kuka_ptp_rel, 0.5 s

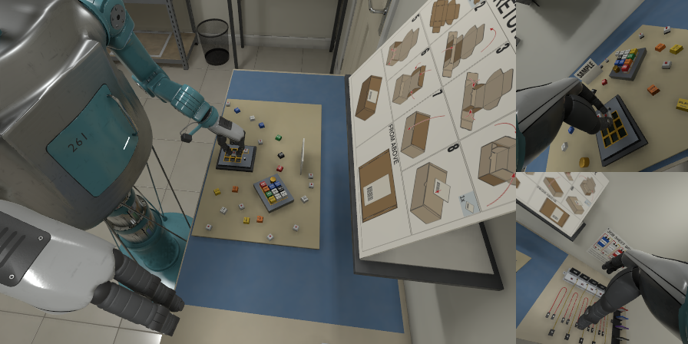R joints 126 54 -80 97 -92 97 -137, 471 -287 529, 0 0 -100, 100 0 0, 96, tips 15 -12 123, 21 106 124, 4 106 125. L joints -7 23 -22 134 -10 -88 45, 347 219 66, 0 0 -100, -96 -28 -1, 2, tips 15 -35 124, 16 -59 125, 7 -45 63. Torso joints 404. Base. Camera 628 -307 818, -20 52 -83, 95 32 -3

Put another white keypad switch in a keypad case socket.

R: PTP_REL {A1 -0.04, A2 0.09, A3 -0.01, A4 0.23, A5 0.00, A6 -0.03, A7 0.14}
L: PTP_REL {A1 -1.86, A2 0.90, A3 -0.41, A4 -0.37, A5 -0.20, A6 2.89, A7 0.42}
L: GRIP(0.0)
